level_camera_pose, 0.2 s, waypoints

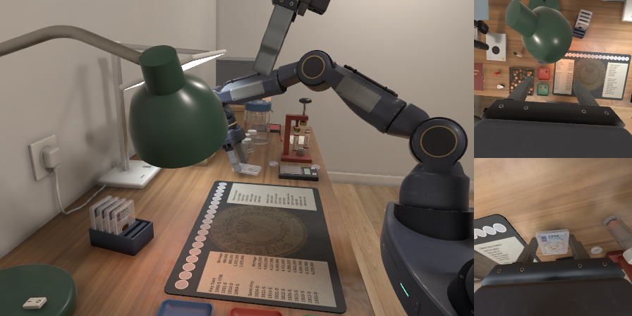R 21 383 1017, 35 93 -10, 29 0 96, 63. L 38 29 450, -32 95 -1, 13 5 99, 84. Camera 415, 1 33 94, 100 -3 0
R505596504535593490529500596063 L510507362468595499513505599084

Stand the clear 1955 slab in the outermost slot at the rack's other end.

R499591492517598493534501594056 L510507362468595500513505599084
